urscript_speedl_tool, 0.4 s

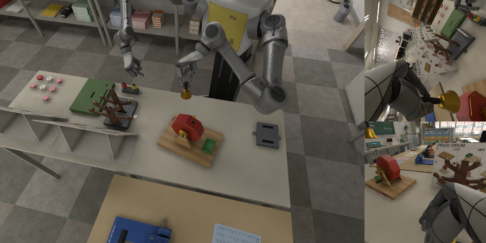R -248 879 913, 56 82 -11, -20 1 -98, 0, tips 23 48 87, 19 52 134, 7 47 81, -11 43 72. L 15 657 622, -1 84 -54, 100 1 1, 3, tips 16 -36 134, 18 -62 136, 7 -49 68, -12 -46 60. Camera 1039, 0 84 54, 100 0 0

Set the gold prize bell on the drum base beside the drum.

speedl(in_tool([0.000, 0.000, 0.000, 0.00, 0.00, 0.00]), a=5) # right
rq_move(255) # right
set_thumb([0.000, 0.000, 0.000]) # right
set_index([0.000, 0.000, 0.000]) # right
set_middle([0.000, 0.000, 0.000]) # right
set_ring([0.000, 0.000, 0.000]) # right
speedl(in_tool([0.204, -0.083, 0.196, -0.04, 0.00, -0.06]), a=5) # left
rq_move(255) # left
set_thumb([0.000, 0.000, 0.000]) # left
set_index([0.000, 0.000, 0.000]) # left
set_middle([0.000, 0.000, 0.000]) # left
set_ring([0.000, 0.000, 0.000]) # left
